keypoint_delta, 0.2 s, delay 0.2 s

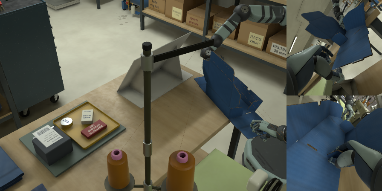R 371 975 1299, 7 100 0, 18 -1 -98, 0, tips 12 33 103, 17 42 104, 3 44 103, -10 46 101. L 493 973 972, -39 86 32, 66 51 -55, 28, tips 13 -11 91, 13 -68 91, 5 -37 62, -9 -34 55. Base. Camera 1808, -1 61 79, 100 1 0

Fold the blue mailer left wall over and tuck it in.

R500520501502500504502501504t505530483i499485492m501494497r500498499 L497517500498497502504502497t500499500i500500500m500500500r500500500 B500500500
